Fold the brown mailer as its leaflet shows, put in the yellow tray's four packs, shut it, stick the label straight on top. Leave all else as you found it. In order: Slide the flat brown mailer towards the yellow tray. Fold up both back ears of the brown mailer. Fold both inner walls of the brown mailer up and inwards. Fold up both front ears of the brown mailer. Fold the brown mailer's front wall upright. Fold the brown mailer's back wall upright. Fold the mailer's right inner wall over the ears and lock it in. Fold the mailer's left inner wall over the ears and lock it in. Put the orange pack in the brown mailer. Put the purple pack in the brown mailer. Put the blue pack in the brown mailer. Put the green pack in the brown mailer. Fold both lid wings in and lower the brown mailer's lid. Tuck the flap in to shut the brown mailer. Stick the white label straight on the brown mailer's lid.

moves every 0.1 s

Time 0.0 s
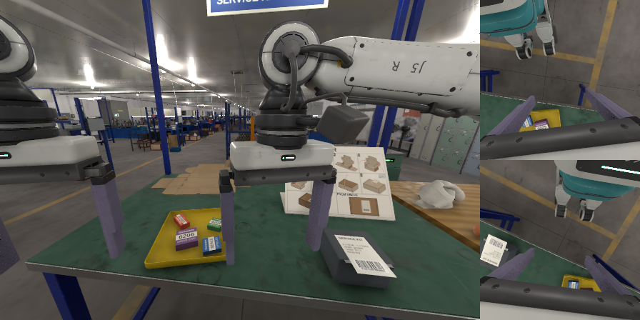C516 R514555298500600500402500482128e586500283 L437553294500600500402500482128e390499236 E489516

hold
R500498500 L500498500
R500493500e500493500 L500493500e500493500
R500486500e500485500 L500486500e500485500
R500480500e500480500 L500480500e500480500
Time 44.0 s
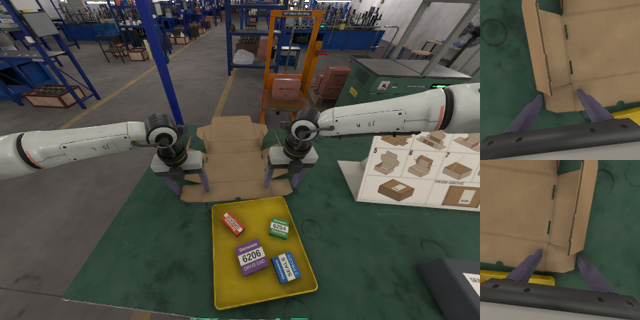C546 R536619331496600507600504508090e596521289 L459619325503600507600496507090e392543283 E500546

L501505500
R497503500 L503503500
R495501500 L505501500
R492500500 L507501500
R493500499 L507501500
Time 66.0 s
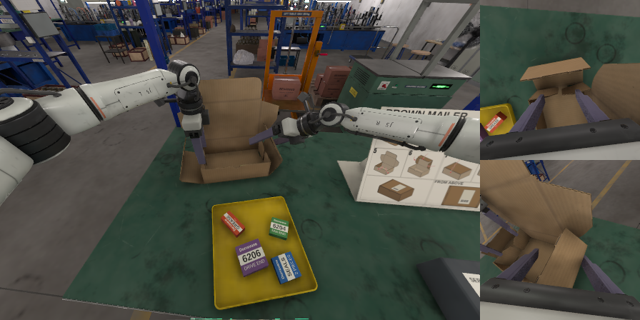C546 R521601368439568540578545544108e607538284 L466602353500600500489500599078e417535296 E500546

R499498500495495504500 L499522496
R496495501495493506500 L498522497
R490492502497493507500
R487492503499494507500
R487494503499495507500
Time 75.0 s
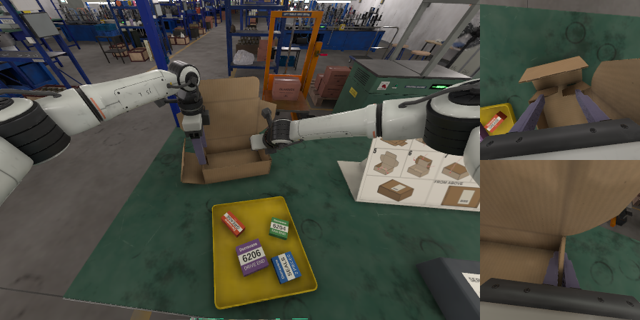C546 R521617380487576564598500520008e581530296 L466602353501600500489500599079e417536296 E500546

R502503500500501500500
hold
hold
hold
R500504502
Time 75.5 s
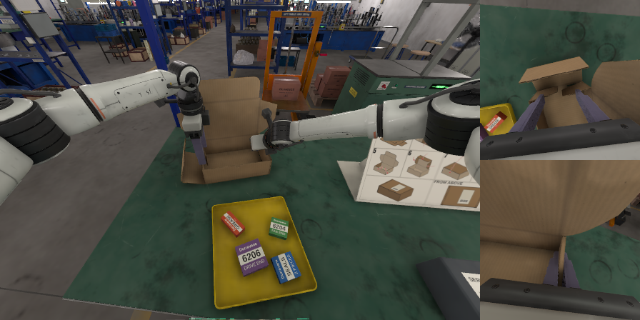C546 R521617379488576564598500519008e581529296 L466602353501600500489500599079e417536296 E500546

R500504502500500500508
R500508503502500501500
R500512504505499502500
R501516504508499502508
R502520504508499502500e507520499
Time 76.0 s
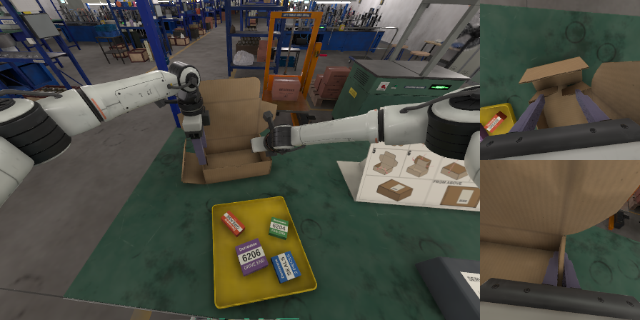C546 R521617380487572568598500520009e583531296 L467602354501600500489500599079e417536297 E500546

R502523504508499502500
R503525503508500505508
R508527496504506508508
R512531490500509508500
hold
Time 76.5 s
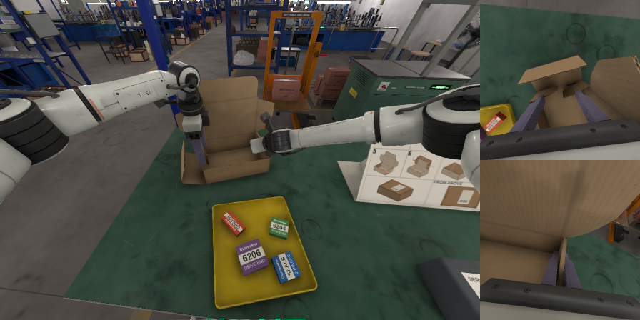C546 R519615384483566573596494528011e581531297 L466602353500600501488499599079e417536296 E500546

hold
hold
R513533488
R500503502499500500500e500500500 L500502503500500500500e500510500
Re500500500 Le500500500
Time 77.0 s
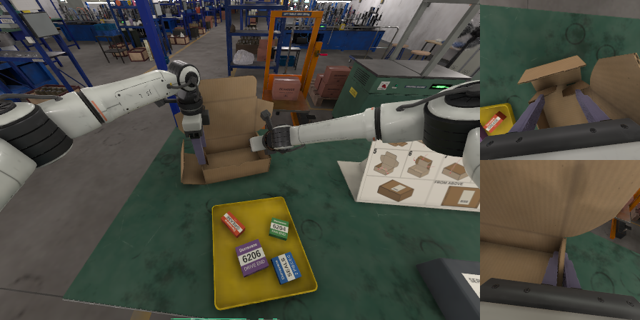C546 R518615383482569570596497528010e581530295 L466602353501600501488499599080e417537295 E500546

L500504501
R502502502
hold
hold
R502504502506503501500
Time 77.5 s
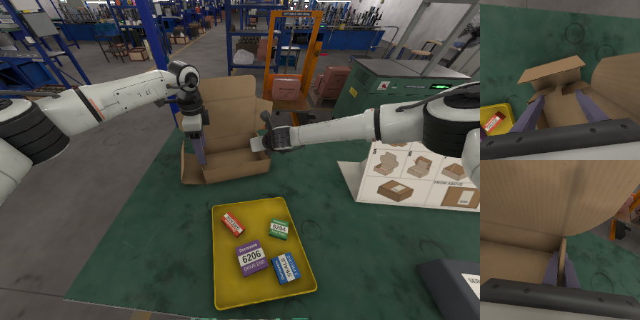C546 R519615383483568571596496527010e581530296 L466602353501600501488499599080e417536296 E500546

R503507502509507504500
R503508502510508505500
hold
L499506501498500500500
hold
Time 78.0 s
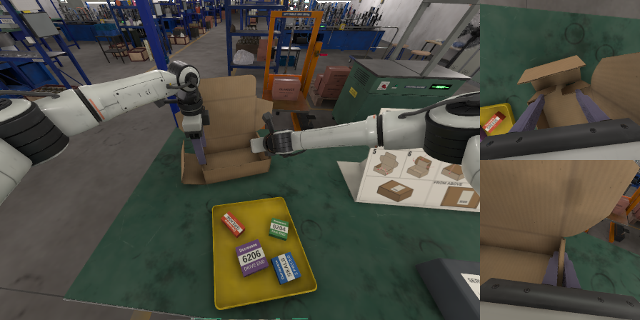C546 R519614384482564574597498525010e584534295 L466602353501600501488499599080e417536296 E500546

R503513500505507501500
hold
R503513500
hold
hold
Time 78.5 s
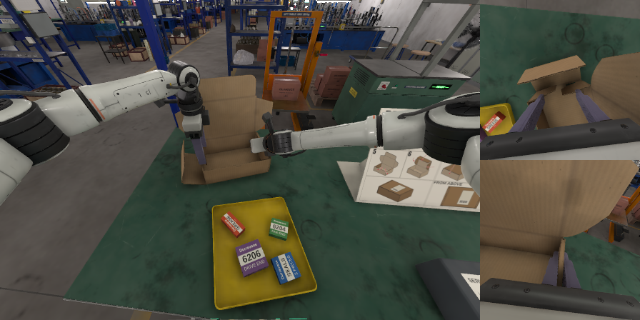C546 R519614384482564575597498525010e583534295 L466602353501600501488499599080e417536296 E500546

hold
hold
hold
hold
hold
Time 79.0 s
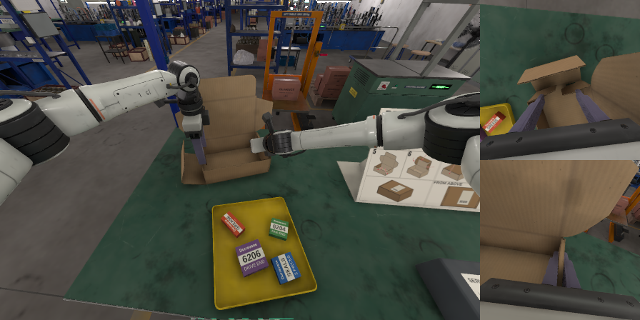C546 R519614384482564575597498525010e583534295 L466602353501600501488499599080e417536296 E500546

hold
hold
hold
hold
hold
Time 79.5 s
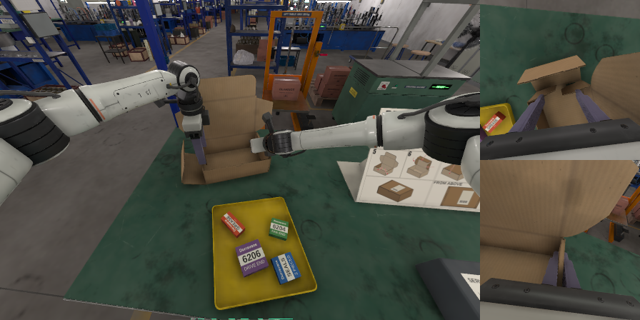C546 R519614384482564575597498525010e583534295 L466602353501600501488499599080e417536296 E500546

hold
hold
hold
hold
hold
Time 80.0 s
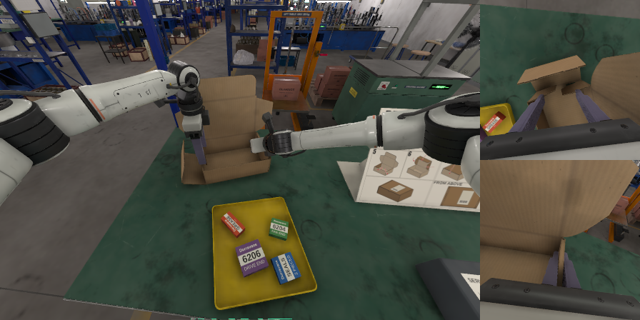C546 R519614384482564575597498525010e583534295 L466602353501600501488499599080e417536296 E500546

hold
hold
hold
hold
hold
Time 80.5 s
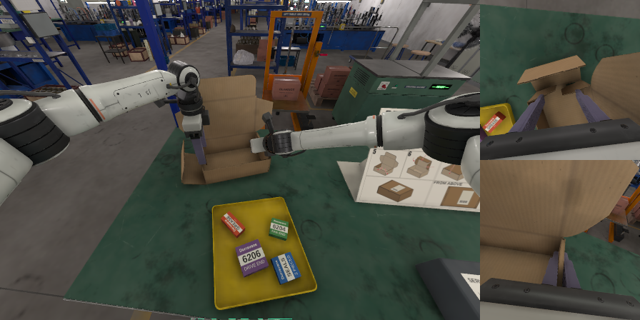C546 R519614384482564575597498525010e583534295 L466602353501600501488499599080e417536296 E500546

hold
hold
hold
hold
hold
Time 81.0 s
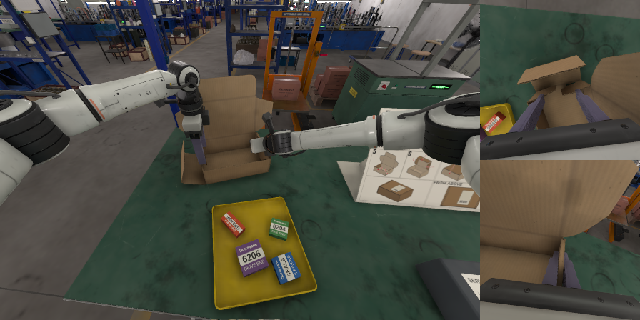C546 R519614384482564575597498525010e583534295 L466602353501600501488499599080e417536296 E500546

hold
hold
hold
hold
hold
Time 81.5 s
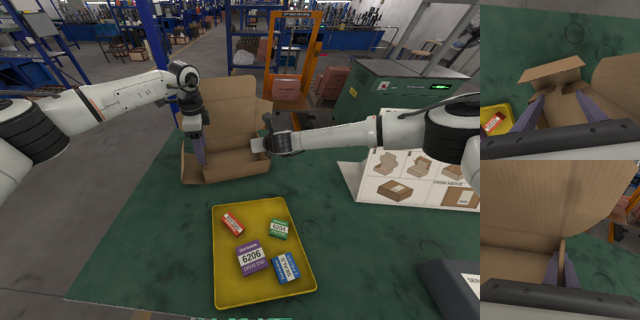C546 R519614384482564575597498525010e583534295 L466602353501600501488499599080e417536296 E500546

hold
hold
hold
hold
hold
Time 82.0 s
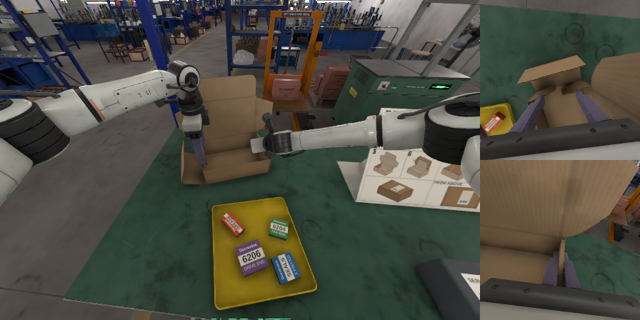C546 R519614384482564575597498525010e583534295 L466602353501600501488499599080e417536296 E500546

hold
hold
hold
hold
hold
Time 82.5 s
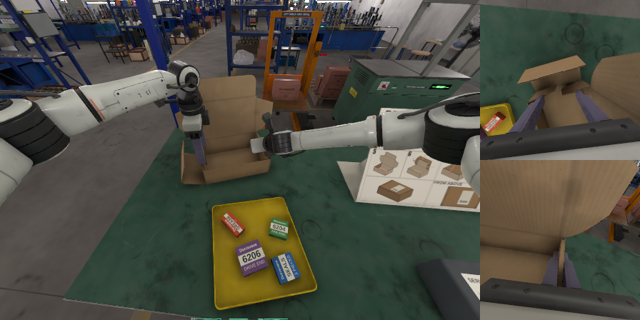C546 R519614384482564575597498525010e583534295 L466602353501600501488499599080e417536296 E500546

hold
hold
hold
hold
R503513500500503500500 L500509498498496500500
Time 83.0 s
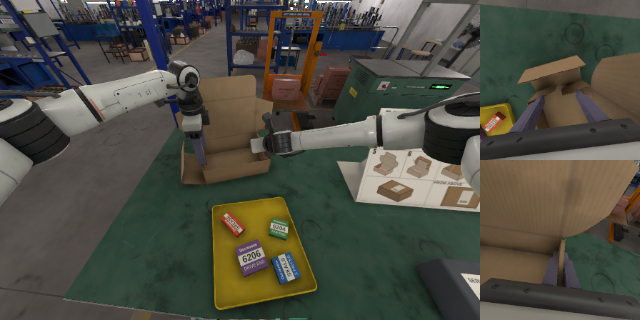C546 R519615383482565574597499524010e583534295 L466602354500600501487499599079e417536296 E500546

R503513499495501499500 L499513497498492501500
R503512499493499497509 L500517495498493500500
R502512500491499497500e492499502 L501521495498496500500
R501509501494500498500 L502522494
hold
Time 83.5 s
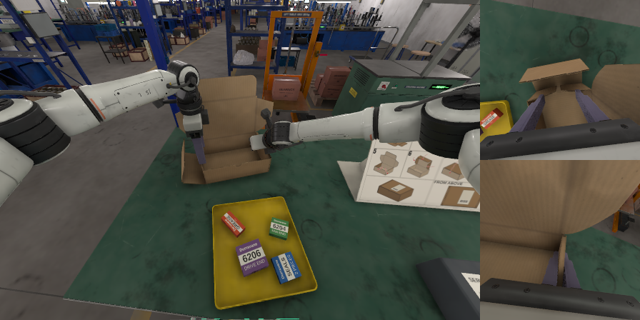C546 R519617382484574566597500525010e581531296 L465602354500600501480499598078e417536296 E500546

hold
hold
hold
R501504503499500499490 L502521496
L501521497
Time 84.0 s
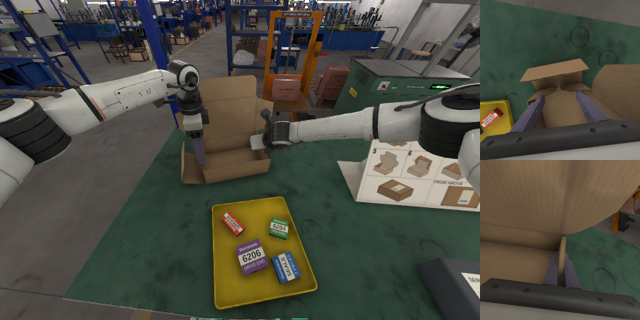C546 R519617383484574566597500525009e580531296 L465602354500600500480500598078e417536296 E500546

hold
L500519498
L500507498
R501503502 L500492496
L500473490
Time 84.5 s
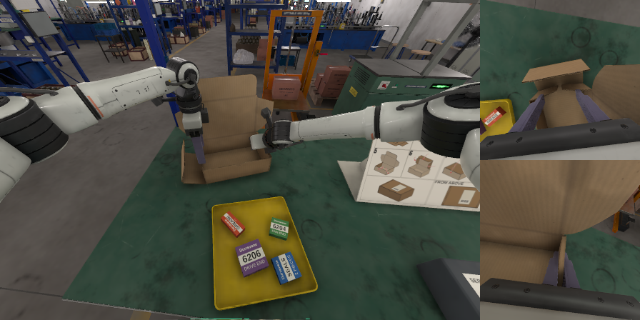C546 R519617382483574565597499525009e581531296 L465599351500600499479501598080e417535295 E500546

R502503501 L500460485501502499540
R506503495499504499500 L494473489504513499540
R512503486499508499500 L487490497507525498540
R518503476499512499500 L485497500508530498540
R521503471499514499500 L485498500508531498527
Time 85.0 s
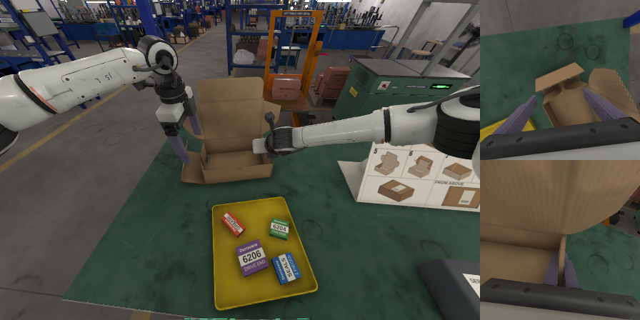C546 R525617374493574567599499512009e585530294 L460588348504599510517490598124e405530290 E500546

R519503474499512499500 L486497501508531498500
R513503482499509499500e505498498 L486497501509531498500
R508503490499505499500e499496500 L486498500509531498500
Re497498501 L487498499508528498500
L492499500505517499500
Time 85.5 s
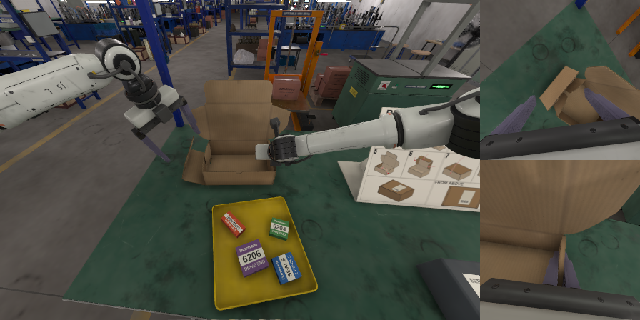C546 R529617367500574568600499501009e588529293 L452586348517597520565474572124e391533281 E500546

L498500500
hold
hold
hold
hold
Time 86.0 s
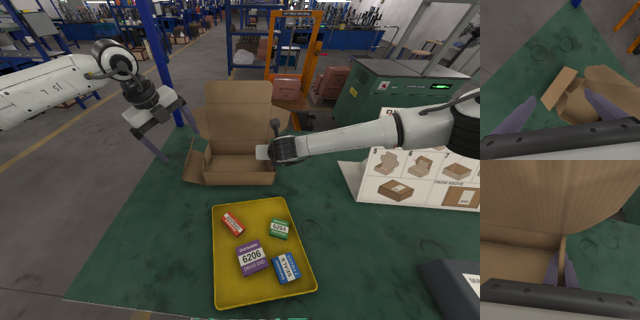C546 R529617367500574568600499501009e588530293 L453586347517596520566474570124e390533280 E500546

L500501501
L500502501
hold
L500501501
hold
